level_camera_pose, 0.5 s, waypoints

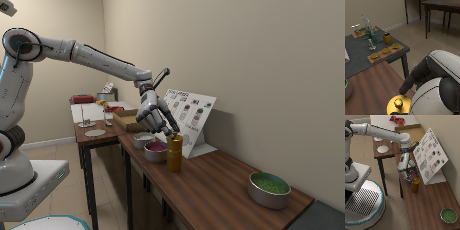R 8 208 585, 64 75 -17, -30 3 -95, 24, tips 21 35 176, 22 98 178, 9 62 98, -14 58 86, -31 57 79. Camera 1145, 1 24 97, 100 -3 0
R502552396564575483470503405024t500500500i500500500m500500500r500500500l500500500

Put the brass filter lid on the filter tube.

R500546397564575482470503405025i500501500m500498506r500500505l501499504
